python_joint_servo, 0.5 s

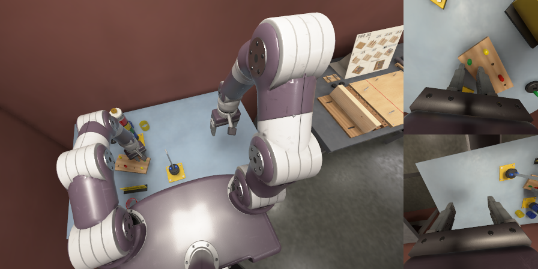R joints 5 5 22 126 0 26 -5, 330 -215 392, 0 0 -100, 0 100 0, 76. L joints 2 70 28 68 0 15 19, 464 202 80, 0 0 -100, -35 94 0, 30. Torso joints 876. Base. Camera 6 -21 995, 47 -15 -87, -30 -95 0
right.servo_j([0.093, 0.082, 0.391, 2.206, -0.006, 0.456, -0.084])
right.gripper.move(0.076)
left.servo_j([0.034, 1.222, 0.483, 1.183, -0.006, 0.253, 0.328])
left.gripper.move(0.030)
torso.move(0.876)
base.move(0.000, 0.000, 0.000)

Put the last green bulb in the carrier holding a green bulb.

right.servo_j([0.093, 0.082, 0.391, 2.206, -0.005, 0.456, -0.086])
left.servo_j([0.027, 1.228, 0.482, 1.177, 0.016, 0.257, 0.303])
